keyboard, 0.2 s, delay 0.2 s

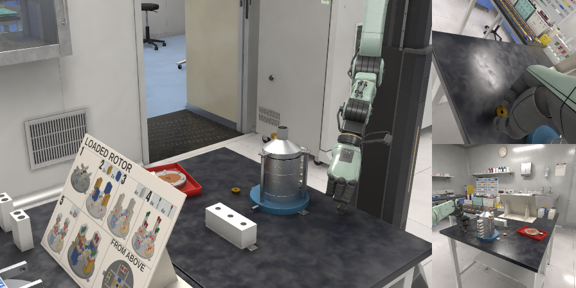R 348 717 1299, -8 100 3, -35 0 -94, 9, tips 20 37 148, 21 76 150, 9 54 76, -13 51 68. Base. Camera 749, 0 38 92, 100 0 0

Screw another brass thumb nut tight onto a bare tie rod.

> a4 r44 w3 x9
